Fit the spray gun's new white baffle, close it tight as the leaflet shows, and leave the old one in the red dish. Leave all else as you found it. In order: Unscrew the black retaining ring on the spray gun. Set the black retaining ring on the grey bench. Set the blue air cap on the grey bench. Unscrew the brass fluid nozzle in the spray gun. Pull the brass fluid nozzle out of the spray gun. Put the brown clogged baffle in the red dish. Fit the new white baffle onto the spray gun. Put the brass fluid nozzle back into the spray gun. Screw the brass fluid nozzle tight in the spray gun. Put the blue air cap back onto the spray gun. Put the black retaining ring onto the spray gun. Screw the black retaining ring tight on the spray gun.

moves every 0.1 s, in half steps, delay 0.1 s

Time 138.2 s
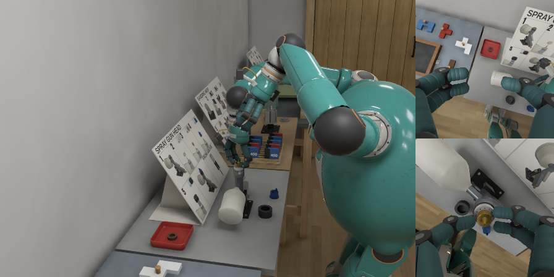C521 R516632547500600500436500577023t500479629i512519630m488519630e553569611 L513579496444583502503500600042t500531629i512471630m488471630e557559426

R500500500500396500500
R500500502502396499500e500508500
R502500500502396499500
R500500500500398500500
R500502500500398498500
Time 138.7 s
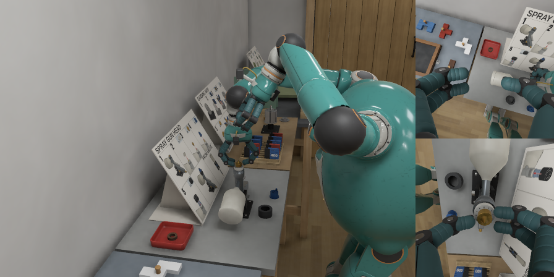C521 R516631547500600500400500492023t500479629i512520630m488520630e553572612 L513579496444583502503500600042t500531629i512471630m488471630e558559426

R500500502500396498500e498506500
R500500500500396500500
R500500500500396500500
R500500500502396500500
R498500500502396499500
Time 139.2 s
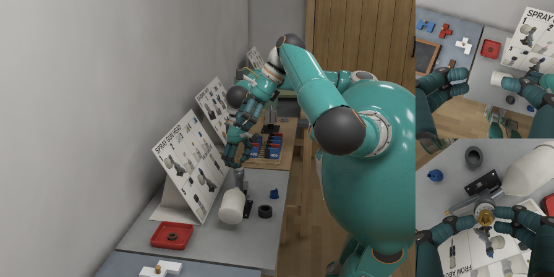C521 R516631547500600500450500413023t500479629i512520630m488520630e552575612 L513579496444583502503500600042t500531629i512471630m488471630e557559426

R498500500500398498500e500504498
R500502500500398498500
R500500502500396500500
R500502500500404500500
R498500500500438500500
